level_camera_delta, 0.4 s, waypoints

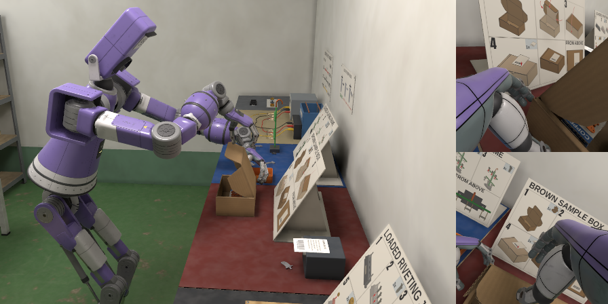R 56 519 1624, 1 99 12, 100 0 -9, 50, tips 15 14 124, 21 79 125, 4 79 125, -12 80 122. L 91 705 1714, -34 67 -66, -89 0 45, 71, tips 15 -4 124, 21 -90 126, 4 -90 126, -12 -91 122. Base. Camera 1586, 0 33 94, 100 0 0

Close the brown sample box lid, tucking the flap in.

R500508500500500500501t499500499i500499499m499500500r500500500 L499501497501499500501i500500500r500500500 B500500500
